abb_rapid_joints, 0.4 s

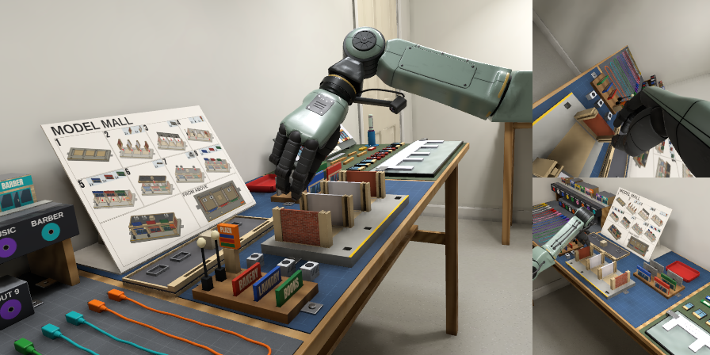R joints 10 11 103 33 -83 -83, 639 11 118, 41 -13 -90, 35 94 2, 14, tips 19 40 149, 30 73 150, 8 72 150, -13 48 80. Torso joints 756. Base. Camera 523 670 281, 24 -95 -21, -97 -23 -10
MoveAbsJ [10.4,11.3,102.5,33.5,-82.6,-83.1], vmax, fine, tool0;
g_MoveTo 13.7;
Set_thumb [19.2,39.8,149.0];
Set_index [30.5,72.8,149.9];
Set_middle [8.2,72.4,150.2];
Set_ring [-13.4,48.0,79.8];
Set_torso [756.0];
Set_base [0.0,0.0,0.0];

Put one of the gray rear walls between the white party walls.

MoveAbsJ [15.9,14.1,101.3,25.1,-78.7,-67.2], vmax, fine, tool0;
g_MoveTo 13.5;
Set_thumb [19.1,40.0,149.0];
Set_index [30.2,72.4,149.8];
Set_middle [8.2,72.0,150.2];
Set_ring [-13.4,48.0,80.0];
